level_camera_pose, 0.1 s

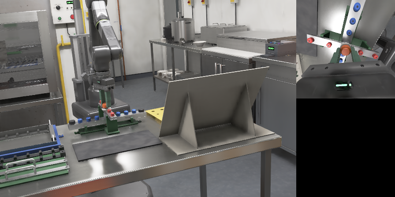R -223 410 1491, 0 100 0, -65 0 76, 33. Base. Camera 524, -2 26 97, 100 8 0
R444602623500600500435500576033 B500500500

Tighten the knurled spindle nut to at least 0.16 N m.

R444603623500600500475500597023
